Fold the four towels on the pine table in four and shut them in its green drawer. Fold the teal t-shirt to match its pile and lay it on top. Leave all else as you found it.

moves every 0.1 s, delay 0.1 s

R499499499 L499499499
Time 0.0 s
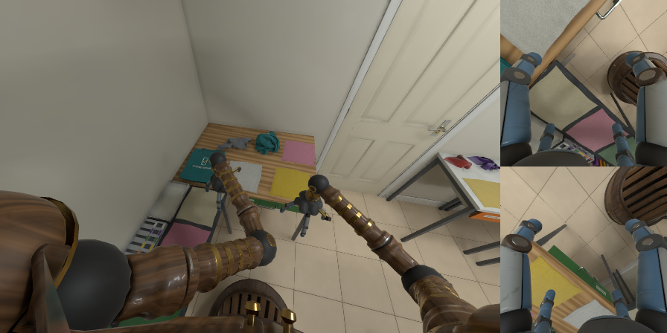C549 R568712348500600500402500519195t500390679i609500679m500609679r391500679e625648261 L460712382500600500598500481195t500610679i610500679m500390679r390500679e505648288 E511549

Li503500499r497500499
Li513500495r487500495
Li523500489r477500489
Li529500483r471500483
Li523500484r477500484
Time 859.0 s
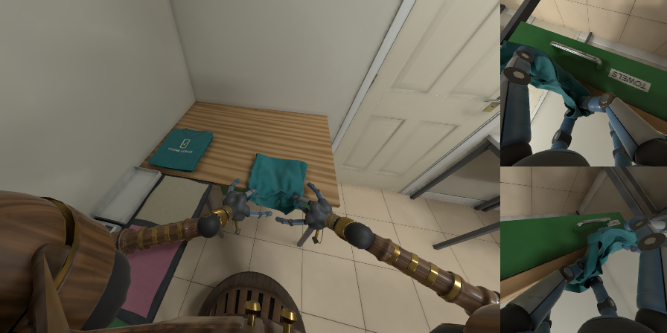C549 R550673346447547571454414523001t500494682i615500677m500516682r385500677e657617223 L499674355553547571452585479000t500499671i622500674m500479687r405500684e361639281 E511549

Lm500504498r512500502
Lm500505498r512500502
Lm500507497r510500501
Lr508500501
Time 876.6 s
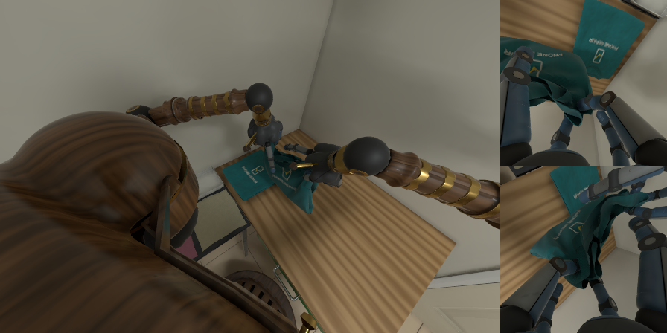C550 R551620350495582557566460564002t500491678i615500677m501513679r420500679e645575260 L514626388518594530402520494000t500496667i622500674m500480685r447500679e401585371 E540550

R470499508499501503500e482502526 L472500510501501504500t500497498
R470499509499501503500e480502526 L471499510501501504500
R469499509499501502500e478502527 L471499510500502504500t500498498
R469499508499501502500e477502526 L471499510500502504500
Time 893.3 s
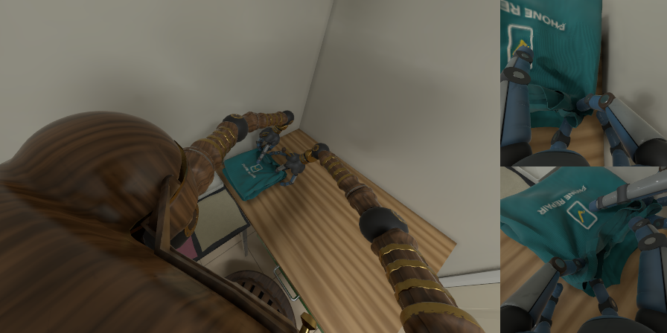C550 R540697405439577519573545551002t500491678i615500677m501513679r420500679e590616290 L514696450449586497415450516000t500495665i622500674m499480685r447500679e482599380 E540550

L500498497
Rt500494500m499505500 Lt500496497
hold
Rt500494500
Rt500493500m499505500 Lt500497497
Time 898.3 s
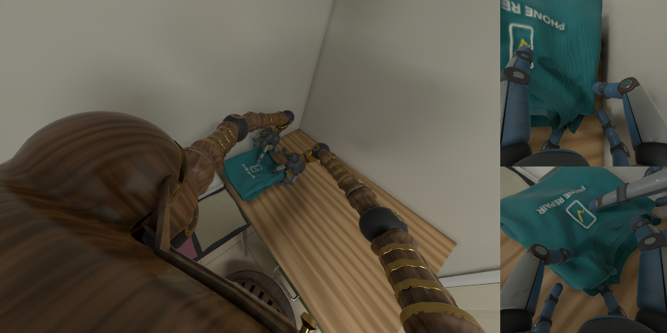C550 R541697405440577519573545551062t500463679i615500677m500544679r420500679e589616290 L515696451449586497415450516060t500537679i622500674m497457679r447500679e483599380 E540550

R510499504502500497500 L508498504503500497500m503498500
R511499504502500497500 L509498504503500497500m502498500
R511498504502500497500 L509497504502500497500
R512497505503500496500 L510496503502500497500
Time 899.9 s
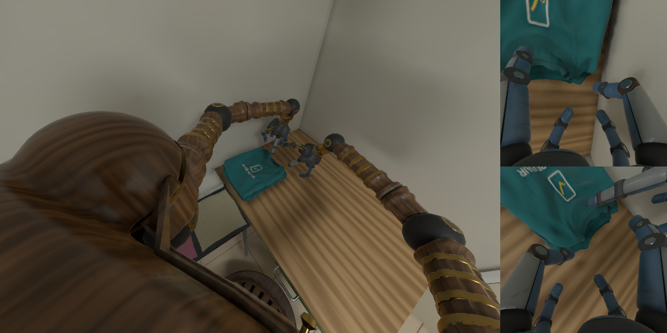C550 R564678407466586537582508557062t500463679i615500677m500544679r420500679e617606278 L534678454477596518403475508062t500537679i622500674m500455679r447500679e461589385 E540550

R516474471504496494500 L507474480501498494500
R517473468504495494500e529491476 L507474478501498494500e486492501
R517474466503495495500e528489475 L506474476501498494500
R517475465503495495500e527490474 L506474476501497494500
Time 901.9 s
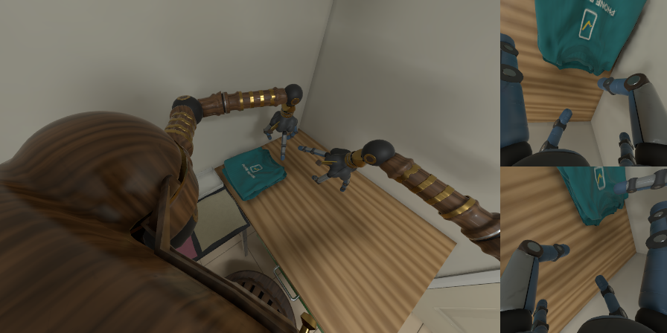C550 R579652368479587545562476575089t500445679i643500660m500554679r361500663e647595246 L536651427497597522400498497090t500555679i644500659m500446679r358500661e434584384 E540550

R485502472501485491500t500482500m500518500e505491496 L476497478499499499500t500517500m500481500e477504493
R486502472501486492500t500483500i501500499m500519500e504492496 L477497478498498499500t500518500m500481500e477505493
R487503473501486492500t500483500m500519500e504492497 L477497479498498499500t500518500m500481500e476505491
R486503473501485492500t500483500m500519500 L477497479498499499500t500518500m500481499e477505491
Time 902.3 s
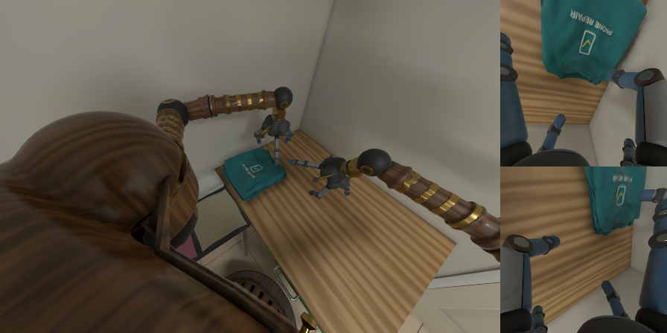C550 R573653357481588543540467585134t500423679i645500658m500576680r354500657e650591244 L526650418499598521400500495134t500577679i646500657m500424680r355500658e423586381 E540550

R486502472500485492500t500484500m500518499 L477497478498499499500t500517500m500482499e476505490
R486502473500486492500t500482499m500518499 L477497478499499499500t500517500m500482499e478504490
R485502473501486492500t500482499m500518499 L477497479499499499500t500518500m500482500e477504489
R486502473501485491500t500490501m500514500 L477497479498499499500t500512500m500486500e477505488
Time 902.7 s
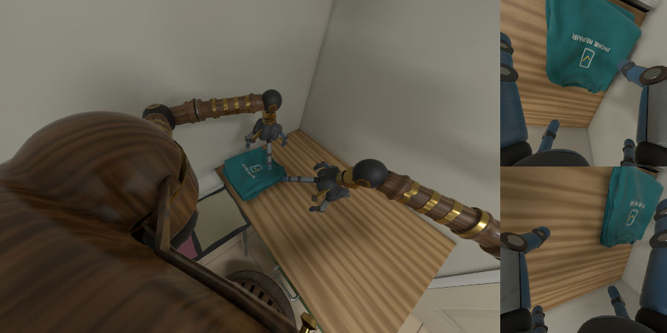C550 R566655345484590540516462591179t500401679i646500657m500599679r354500657e651587243 L516649409501598520400503494179t500600679i646500657m500401679r355500658e411588376 E540550

R486503472501485491500t500497501 L477497478498499499500t500506500e479503488
R486503472501486492500t500498500m500502500 L477497478498499499500t500503500m500498500
R486502472500486492500t500497499 L476497478498498499500t500501500
R485502473500485492500 L476497479
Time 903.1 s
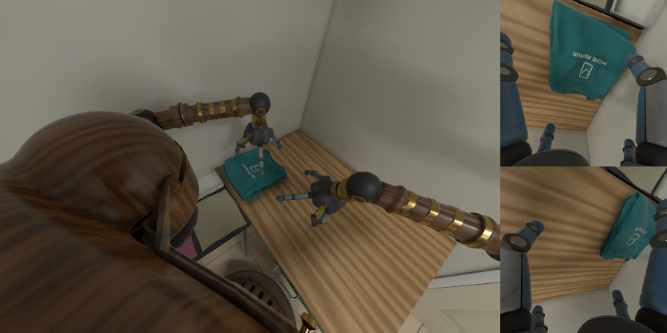C550 R560656334487591539490460591195t500392679i646500657m500610679r354500657e652583243 L505648401503598518400505492195t500610679i646500657m500390679r355500658e399589369 E540550

R485502473501485492500e498487508 L477497479499499499500
R486503473501486492500e498485509 L477498479499499499500
R486503472501486492500e496489510 L477497478498499499500
R486502472501485491500 L477497478498499499500
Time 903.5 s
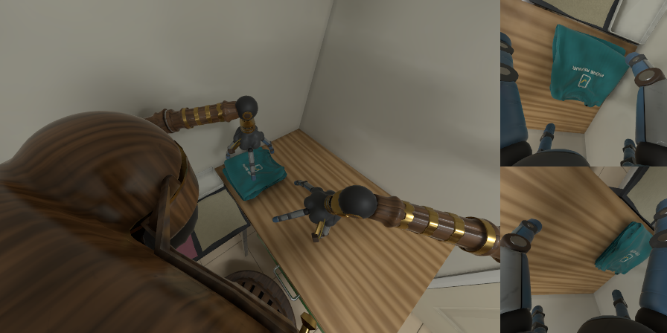C550 R554658322490592538465461585195t500390679i646500657m500610679r354500657e651577247 L495647392505598517401507490195t500610679i646500657m500390679r355500658e388591360 E540550

R485502473501486491500 L477497479499499499500e479501480
R488502476500488493500 L480497482499499499500e482499482
R491502482500491495500 L485498486499499499500e487500486
R495501489500495497500 L492499491
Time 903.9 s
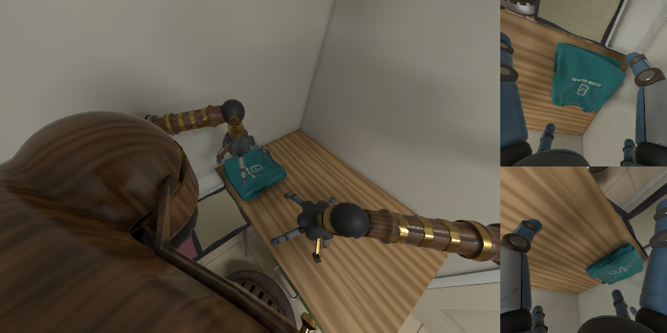C550 R549659312493592538444465575195t500390679i646500657m500610679r354500657e650574252 L486646384507599516401509488195t500610679i646500657m500390679r355500658e380592352 E540550

hold
hold
hold
hold
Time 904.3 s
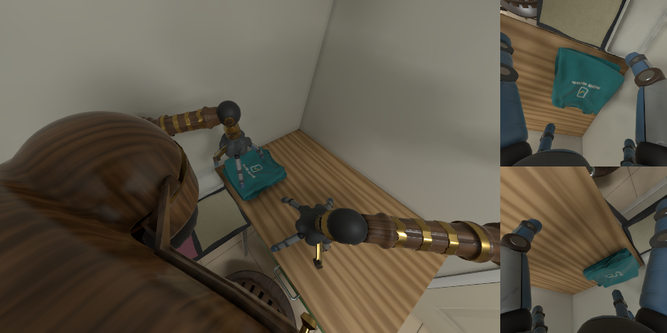C550 R548659311494592538441466574195t500390679i646500657m500610679r354500657e649574253 L485646383507599515401509488195t500610679i646500657m500390679r355500658e379592351 E540550

hold
R499500499
L500499499
hold
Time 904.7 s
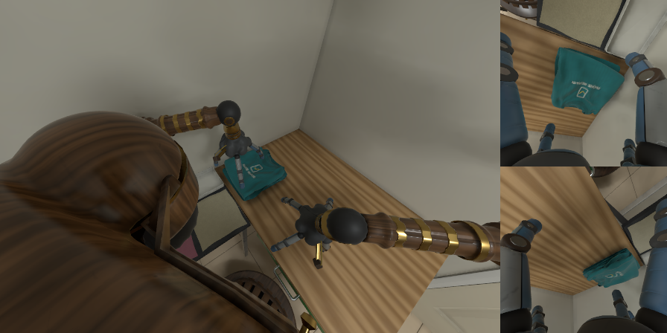C550 R548659311494593537441466574195t500390679i646500657m500610679r354500657e649574253 L484646383507599515401509488195t500610679i646500657m500390679r355500658e379592351 E540550

hold
hold
B499500500
B492500500
B480500500
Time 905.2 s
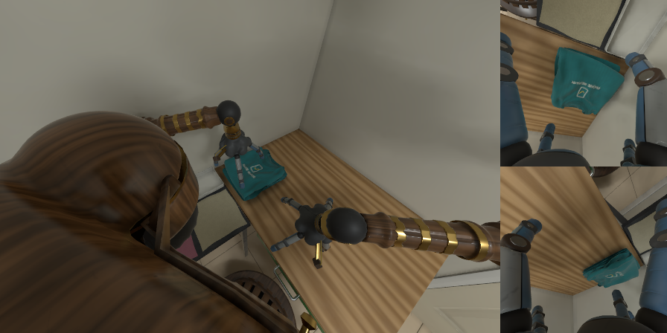C550 R547659311494593537441466574195t500390679i646500657m500610679r354500657e648574252 L484646383507599515401508488195t500610679i646500657m500390679r355500658e378592350 E540550

B468500500
B457500501
B448500501
B442500500
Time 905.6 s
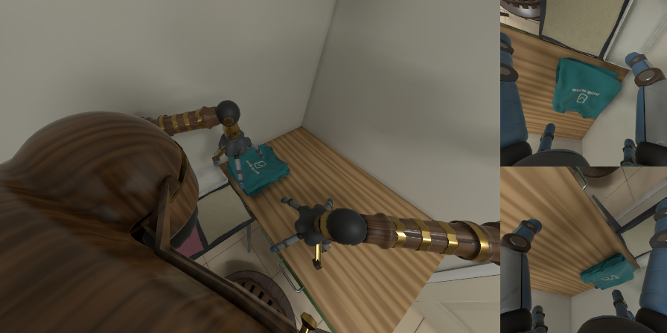C550 R547659310494593537441466574195t500390679i646500657m500610679r354500657e646574250 L484646382506599515401508488195t500610679i646500657m500390679r355500658e375591347 E540550

B438500500
B437500501
B438500501
B441500500
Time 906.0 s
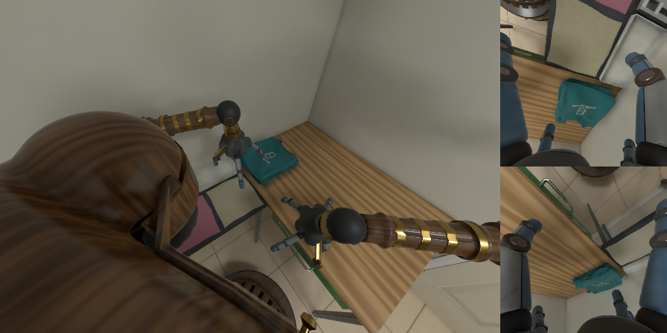C550 R548659311494593537441466574195t500390679i646500657m500610679r354500657e647574251 L484646383507599515401509488195t500610679i646500657m500390679r355500658e377592349 E540550

B446500500
B454500501
B464500501
B475500500
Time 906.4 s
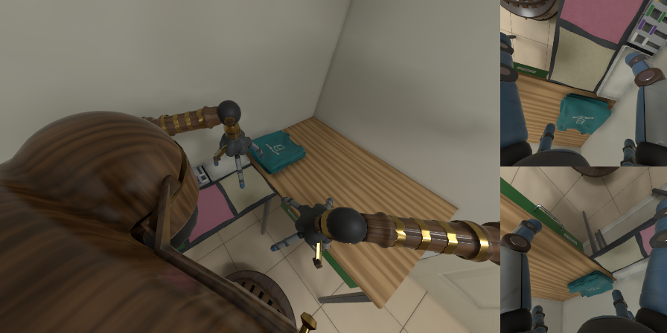C550 R548659311494592538441466574195t500390679i646500657m500610679r354500657e649574253 L485646384507599516401509488195t500610679i646500657m500390679r355500658e379592351 E540550

B487500500
hold
hold
hold
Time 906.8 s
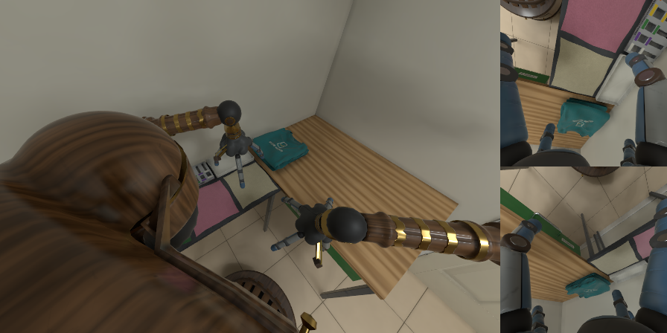C550 R548659311494593538442466574195t500390679i646500657m500610679r354500657e650574253 L485646384507599515401509488195t500610679i646500657m500390679r355500658e380592352 E540550

hold
hold
hold
hold
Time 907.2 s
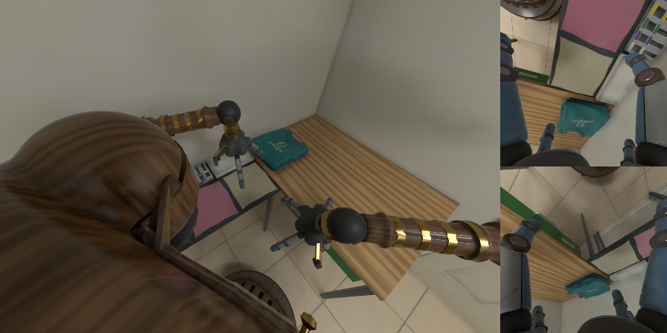C550 R548659311494593538441466574195t500390679i646500657m500610679r354500657e649574253 L484646383507599515401509488195t500610679i646500657m500390679r355500658e379592351 E540550

hold
hold
hold
E490499
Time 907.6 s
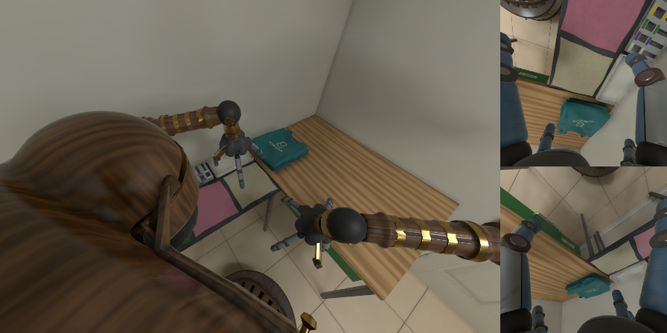C550 R548659311494593537441466574195t500390679i646500657m500610679r354500657e649574253 L484646383507599515401508488195t500610679i646500657m500390679r355500658e379592351 E540550

E465497
E433493
E409491
E402490
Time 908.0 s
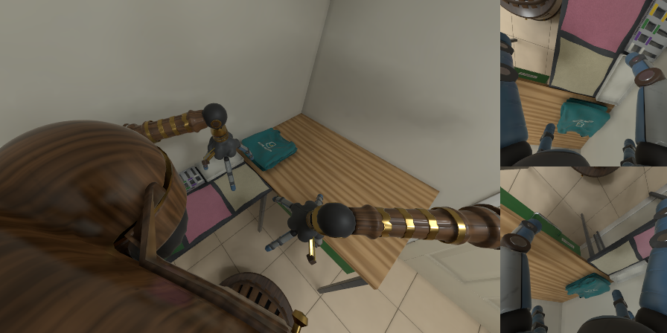C549 R533659318488593536430466563195t500390679i646500657m500610679r354500657e643574279 L458647378504599516405509471195t500610679i646500657m500390679r355500658e360592329 E530549

E417492
E448495
hold
hold
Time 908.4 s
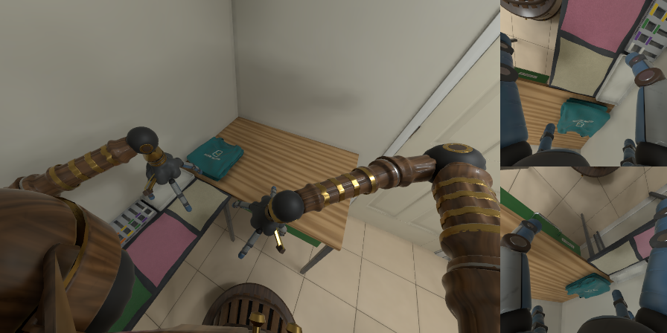C547 R502660324477593530413466536195t500390679i646500657m500610679r354500657e619575323 L412647357498599517419508442195t500610679i646500657m500390679r355500658e335593278 E511547

hold
hold
hold
hold
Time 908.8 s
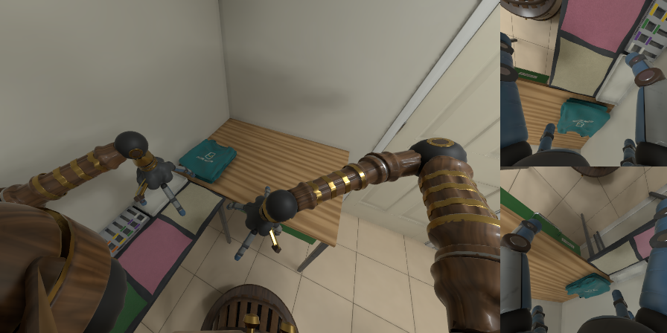C547 R501660324476593529413466535195t500390679i646500657m500610679r354500657e617575325 L410647356498599517420508440195t500610679i646500657m500390679r355500658e334593275 E510547

hold
hold
hold
hold
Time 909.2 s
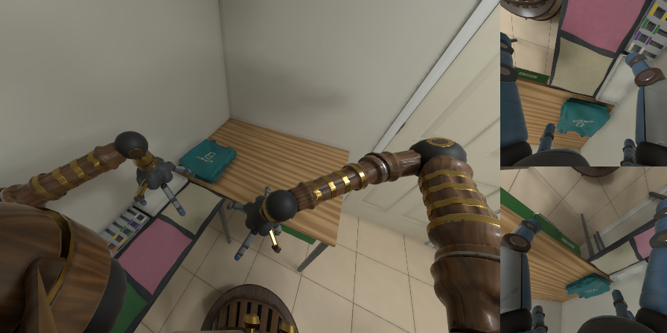C547 R501660324476593529413466535195t500390679i646500657m500610679r354500657e617575325 L410647356498599517420508440195t500610679i646500657m500390679r355500658e334593275 E510547

hold
